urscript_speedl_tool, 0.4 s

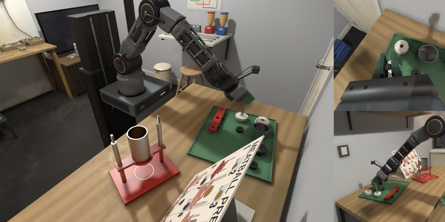R 320 427 668, 77 64 4, 5 0 -100, 12. Base. Camera 545, -2 58 81, 100 4 0

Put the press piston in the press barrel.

speedl(in_tool([0.029, 0.111, -0.149, -0.16, 0.02, 0.13]), a=5)
rq_move(255)
set_base([0.000, 0.000, 0.000])
